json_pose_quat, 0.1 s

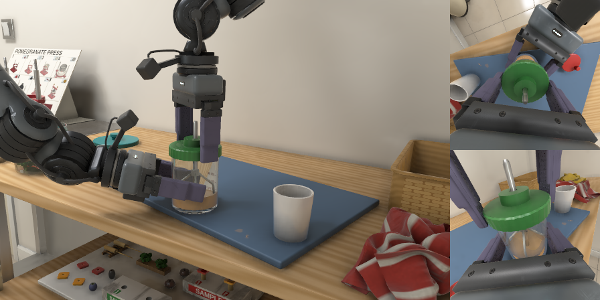R 280 133 53, 62 75 -23, 77 -64 0, 79. L 281 135 116, 0 0 -100, -94 34 0, 87. Base. Camera 724 -308 275, -63 74 -25, 75 66 3
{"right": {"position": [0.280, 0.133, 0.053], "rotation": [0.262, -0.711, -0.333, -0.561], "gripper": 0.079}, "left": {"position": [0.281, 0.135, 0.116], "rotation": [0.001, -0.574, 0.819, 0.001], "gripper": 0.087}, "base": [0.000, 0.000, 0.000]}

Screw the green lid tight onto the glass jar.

{"right": {"position": [0.281, 0.135, 0.053], "rotation": [0.271, -0.706, -0.345, -0.556], "gripper": 0.062}, "left": {"position": [0.279, 0.134, 0.115], "rotation": [-0.002, -0.562, 0.827, 0.001], "gripper": 0.094}}
